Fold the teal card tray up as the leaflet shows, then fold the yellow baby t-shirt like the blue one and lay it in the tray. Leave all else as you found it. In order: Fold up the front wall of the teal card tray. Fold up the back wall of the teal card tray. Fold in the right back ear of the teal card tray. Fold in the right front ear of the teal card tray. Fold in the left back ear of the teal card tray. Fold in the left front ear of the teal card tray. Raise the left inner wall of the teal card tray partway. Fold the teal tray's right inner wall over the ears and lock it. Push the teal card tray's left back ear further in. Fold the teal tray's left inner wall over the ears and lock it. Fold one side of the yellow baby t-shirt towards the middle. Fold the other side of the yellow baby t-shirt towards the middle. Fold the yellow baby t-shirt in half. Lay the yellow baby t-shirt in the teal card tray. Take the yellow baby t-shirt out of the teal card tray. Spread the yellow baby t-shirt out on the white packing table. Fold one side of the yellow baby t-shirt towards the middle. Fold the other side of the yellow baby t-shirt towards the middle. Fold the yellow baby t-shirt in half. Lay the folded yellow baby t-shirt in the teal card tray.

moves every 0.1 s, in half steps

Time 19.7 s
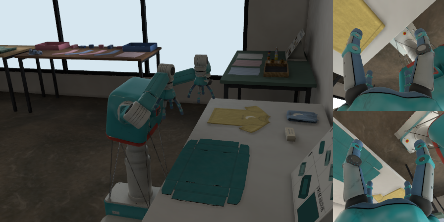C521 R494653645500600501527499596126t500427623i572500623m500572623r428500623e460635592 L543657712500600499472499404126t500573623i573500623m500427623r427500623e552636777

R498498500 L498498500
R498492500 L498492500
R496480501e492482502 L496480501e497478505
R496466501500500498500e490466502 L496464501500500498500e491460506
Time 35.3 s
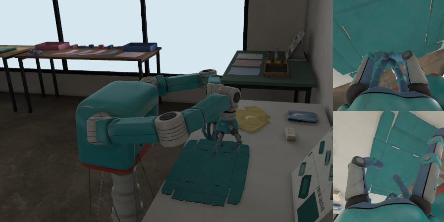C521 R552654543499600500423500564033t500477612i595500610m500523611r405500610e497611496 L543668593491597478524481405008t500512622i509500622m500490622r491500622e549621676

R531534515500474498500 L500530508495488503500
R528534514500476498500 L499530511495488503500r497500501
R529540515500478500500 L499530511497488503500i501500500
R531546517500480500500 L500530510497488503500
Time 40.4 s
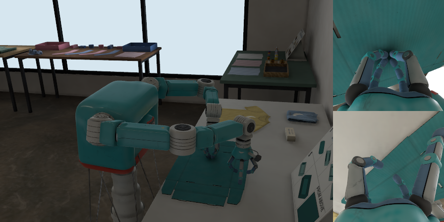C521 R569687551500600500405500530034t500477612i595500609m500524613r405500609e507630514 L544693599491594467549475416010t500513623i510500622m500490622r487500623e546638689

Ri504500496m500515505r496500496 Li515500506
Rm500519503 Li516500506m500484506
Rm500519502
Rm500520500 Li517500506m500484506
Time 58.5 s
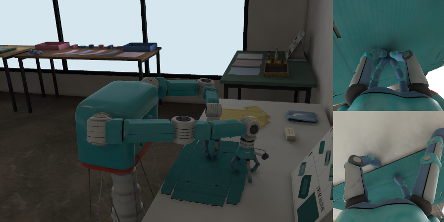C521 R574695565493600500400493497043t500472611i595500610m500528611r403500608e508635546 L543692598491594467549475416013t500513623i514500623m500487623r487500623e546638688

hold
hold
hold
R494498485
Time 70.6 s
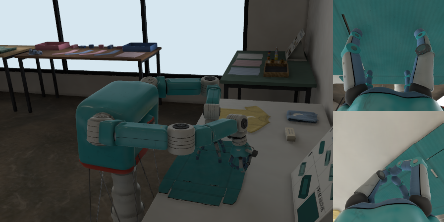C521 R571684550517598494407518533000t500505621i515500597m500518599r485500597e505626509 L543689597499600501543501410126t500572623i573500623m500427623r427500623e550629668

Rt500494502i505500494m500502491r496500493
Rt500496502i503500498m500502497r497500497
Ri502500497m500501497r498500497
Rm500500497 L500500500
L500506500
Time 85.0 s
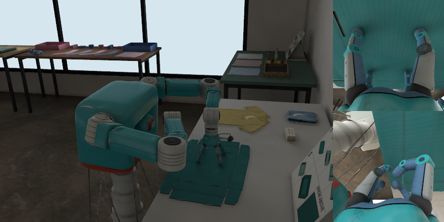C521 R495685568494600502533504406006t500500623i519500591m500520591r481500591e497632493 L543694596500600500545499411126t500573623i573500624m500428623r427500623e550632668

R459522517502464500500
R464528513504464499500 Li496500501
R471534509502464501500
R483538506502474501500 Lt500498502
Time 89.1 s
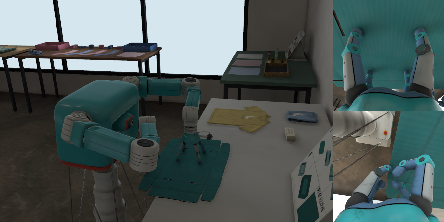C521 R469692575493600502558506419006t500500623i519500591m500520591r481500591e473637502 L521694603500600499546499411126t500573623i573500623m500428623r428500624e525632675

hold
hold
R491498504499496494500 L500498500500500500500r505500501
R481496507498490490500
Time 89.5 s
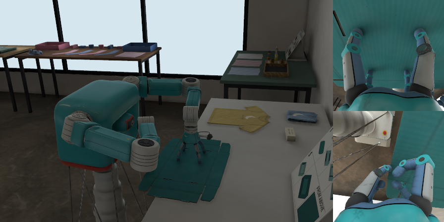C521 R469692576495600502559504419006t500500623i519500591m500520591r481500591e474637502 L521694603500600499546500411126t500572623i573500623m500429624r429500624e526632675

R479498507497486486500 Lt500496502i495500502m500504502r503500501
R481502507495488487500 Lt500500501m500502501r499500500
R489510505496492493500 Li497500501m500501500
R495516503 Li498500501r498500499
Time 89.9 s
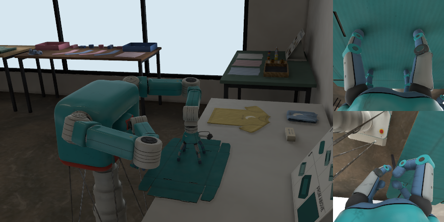C521 R466693577503600499566497425006t500500623i519500591m500520591r481500591e476637506 L521693603500600499546499411126t500571624i571500624m500431625r430500624e526632675

R498522500 Lt500500499i499500501m500499500r498500499
R500520498 Lt500501499m500499500r497500499
R507514496 Li499500500m500499500
R515508494 Lm500499499r498500499
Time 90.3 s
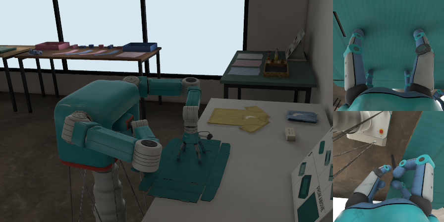C521 R467698576503600499566497425006t500500623i519500591m500520591r481500591e475639506 L521694603500600499546499411126t500571624i571500624m500430624r428500623e526632675

R517504496 Lt500502499m500498499
R514500497 Li500500501
R508496498 Li501500500m500497499
R506494499
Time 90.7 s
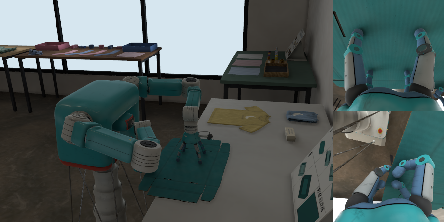C521 R470698576503600499566497425006t500500623i519500591m500520591r481500591e474639504 L521694603500600499546499411126t500573623i572500624m500428624r427500623e526632675

R506492499 Lm500497499
R504490499
R502486500
R502486500
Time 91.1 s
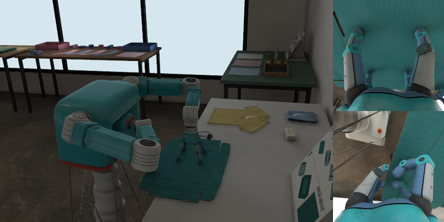C521 R470696575503600499566497425007t500499624i519500591m500520591r481500591e474638504 L521694603500600499546499411126t500573623i572500623m500427623r427500623e526632675

R502490500 Lr500500501
hold
Li500500499r501500501
Rt500503498 Lt500499500
Lt500499501r501500500
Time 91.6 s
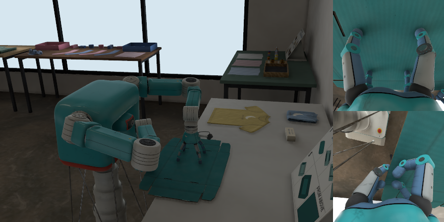C521 R471696575503600499566497425008t500498624i519500591m500520591r481500591e474637504 L521694603500600499546499411126t500573623i572500623m500427623r427500623e526632675

L499506502t500498501m500500499
Rt500503498 L499512502m500501500
Rt500504498 L499514502
L499516502i500500501
L499518502t500498501
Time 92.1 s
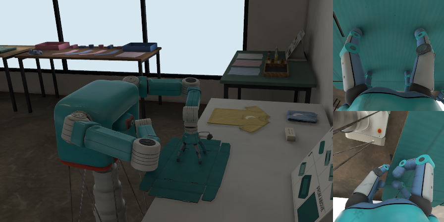C521 R470696575503600499566497425007t500499624i519500591m500520591r481500591e474637504 L521694602501600499546499411126t500573623i574500623m500426622r427500623e526632675

L499520502i499500501m500502501
Rt500504498
Lt500497501m500503502r502500501
L499522502i498500501
Rt500504497
L497520503m500504502
hold
Lr503500501
Lm500505502
Li497500502
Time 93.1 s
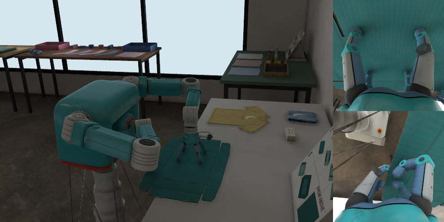C521 R470696575503600499566497425006t500500623i519500591m500520591r481500591e474638504 L521694602501600499546499411126t500573623i574500623m500426623r427500623e526633675

Lt500497502
Lm500506502
R504496499t500504498
R506496499 Lt500496501i497500501m500506502
R508494498
R508490498 Lm500507503r503500502
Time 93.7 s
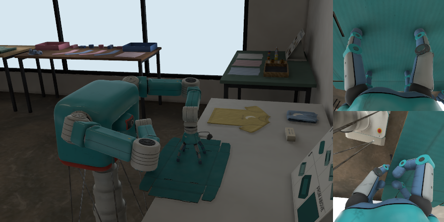C521 R471696575503600499566497425007t500499624i519500591m500520591r481500591e474637504 L521694602501600499546498411126t500573623i573500623m500426622r427500623e526633675

R508488498 Li496500501r504500502
R508488498
R508486498t500507496 Lt500497501m500508503
R508486498
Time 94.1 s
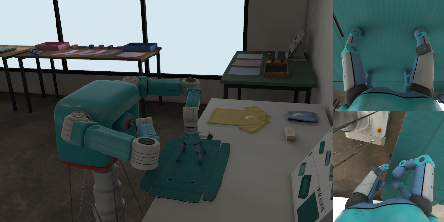C521 R471694575503600499566497425009t500498625i519500591m500520591r481500591e474636503 L521694602500600499547499412126t500573623i574500623m500426623r427500623e526633675

R506490500t500508496
Rt500508495 Lm500508503
Rt500509495 Li495500502r504500501
Lm500509503
Rt500509494
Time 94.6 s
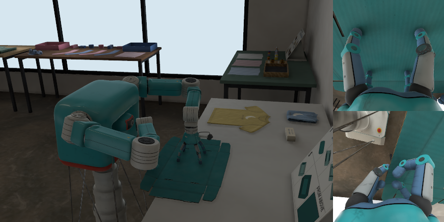C521 R471694574503600499566497425008t500498624i519500591m500520591r481500591e474636503 L521694602500600499547499412126t500573623i574500623m500426623r427500623e526633675

Rt500509494 L497524505
Rt500510494 L497528505t500496502
L497530505r504500502
Li494500503m500510504
L497532505
hold
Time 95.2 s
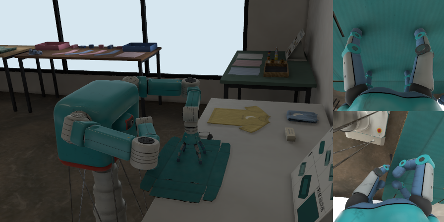C521 R471694575503600499566497425007t500500623i519500591m500520591r481500591e474636503 L521694602501600499547499412126t500573623i574500623m500426623r427500623e526633675

Lm500511504
hold
Rt500509494 Li494500502
hold
Li493500502
R506488500 Lt500496501m500512504r505500502
R506482500
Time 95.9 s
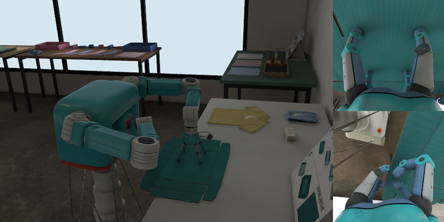C521 R471693575503600499566497425006t500500623i519500591m500520591r481500591e474635503 L521694602501600499547499412126t500573623i573500623m500426623r427500623e526633675

R508480498
R510480498t500508495
R512478497
R512478497 Li492500503m500513504
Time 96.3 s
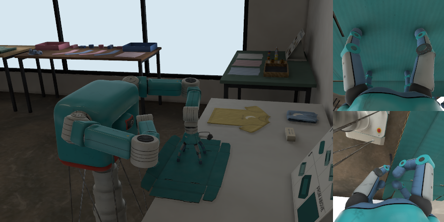C521 R472690574503600499566497425005t500501623i519500591m500520591r481500591e474633503 L521694602500600499547499412126t500573623i574500623m500426623r427500623e526633675

R514478497t500507495
R516478496
R517480496t500507496
R517482496 Li492500504m500514505
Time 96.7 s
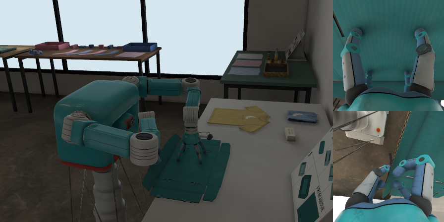C521 R475687574503600499566497425005t500501623i519500591m500520591r481500591e474631502 L521694602500600499547499412126t500573623i574500623m500426623r427500623e526633675

R514486497t500507496
Rt500507495 Li491500504
Lt500496502
Lr505500503
Lt500495502i491500503m500514505
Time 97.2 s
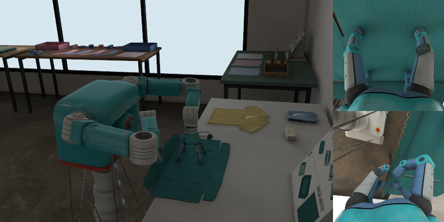C521 R476686573503600499566497425006t500500623i519500591m500520591r481500591e474630501 L521694602501600499547499412126t500573623i573500623m500426623r427500623e526633675

R512492497
R519488495 Lr506500502
R523486494 Lm500515505
R523488494 Li491500503m500515504
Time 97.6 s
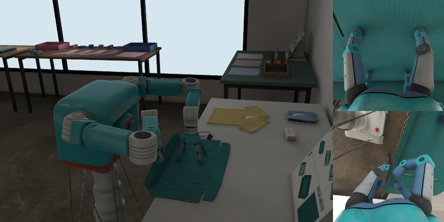C521 R478684572503600499566498425007t500499623i519500591m500520591r481500591e473629501 L521694602500600499547499412126t500573623i573500623m500427623r427500623e526633675

R525490494500502498500
R525492492t500508495 Lr506500502
R525494492t500508495
R523496492
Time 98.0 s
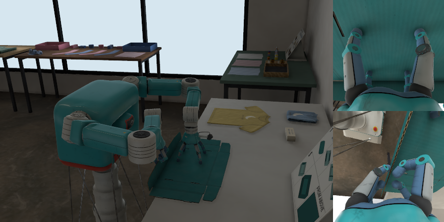C521 R482683571503600499565497424007t500500623i519500591m500520591r481500591e473628500 L521694602501600499547499412126t500573623i573500623m500427623r427500623e526633675

R521498493 Li490500503m500516505
R521500493
R517500496
R514500497t500508495 Li490500503r507500502
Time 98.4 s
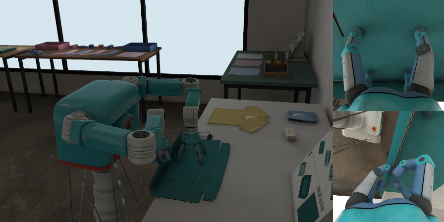C521 R485683570503600499565497424006t500500623i519500591m500520591r481500591e472628499 L521694602501600499547499412126t500573623i573500623m500427623r427500623e526633675

hold
hold
Lm500517505
Rt500508496
R504500499
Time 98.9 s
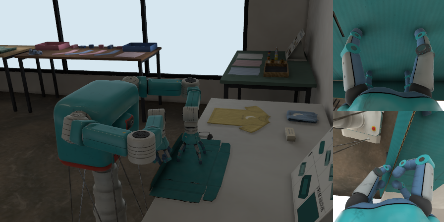C521 R485683570503600499565497424006t500501623i519500591m500520591r481500591e472628499 L521694602501600499547499412126t500573623i573500623m500427623r427500623e526633675

R496500501
R486502503t500507496 Li490500504r507500503
R483502504
R481502505
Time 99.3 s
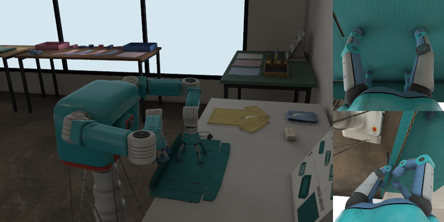C521 R482683571504600499565497424003t500503622i519500591m500520591r481500591e473628500 L521694602501600499547499412126t500573623i573500623m500427623r427500623e526633675

R479502507t500505496 Lm500518506
R481502507
R488500503t500504497
Rt500502498
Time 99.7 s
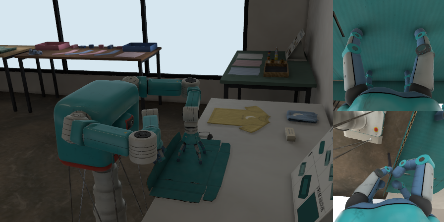C521 R479684572504600499565497424001t500505621i519500591m500520591r481500591e473629501 L521694602501600499547499412126t500573623i573500623m500427623r427500623e526633675

Rt500501499 Lm500518505r508500503
Rt500500499
Rt500499500
hold
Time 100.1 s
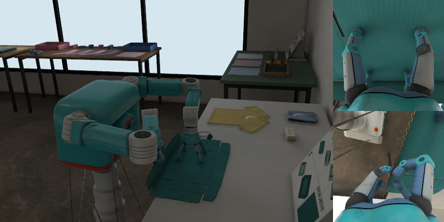C521 R478684572504600499565497424004t500502621i519500591m500520591r481500591e473629501 L521694602501600499547499412126t500573623i573500623m500427623r427500623e526633675

hold
Rt500501500
Rt500501500 Lm500519505
R510496498t500501500
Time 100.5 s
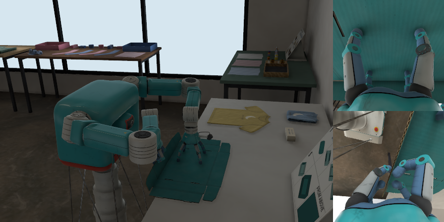C521 R478684572503600499565497424005t500501622i519500591m500520591r481500591e473629501 L521694602501600499547499412126t500573623i573500623m500427623r427500623e526633675

R521494495t500500501
R529494491
R531496490t500501499
R531500490
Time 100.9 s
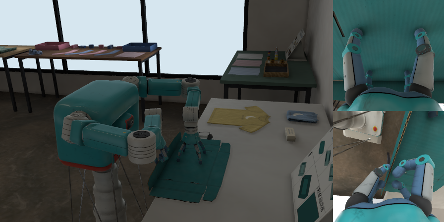C521 R482683571503600499565497424008t500498625i519500591m500520591r481500591e472628499 L521694602501600499547499412126t500573623i573500623m500427623r427500623e526633675

R529502491
R529504491t500504498
R527506491
R523508492t500505497
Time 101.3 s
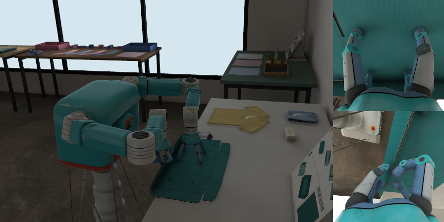C521 R487683569503600499565497424009t500498624i519500591m500520591r481500591e472628499 L521694602501600499547499412126t500573623i573500623m500427623r427500623e526633675

R519510493t500506497 Lr509500504
R517510494 Li489500503m500520505
R515508494t500506497
R511506495
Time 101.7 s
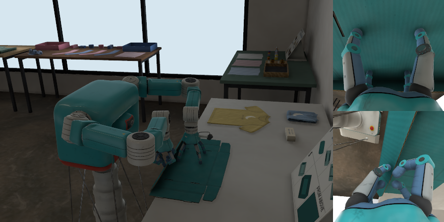C521 R490684569503600499565497424008t500498624i519500591m500520591r481500591e472629498 L521694602500600499547499412126t500573623i573500623m500427623r427500624e526633675

Rt500506496
Li489500504
Rt500507496
hold
Lr509500502
Rt500508496
R502498500 Li489500504m500520506
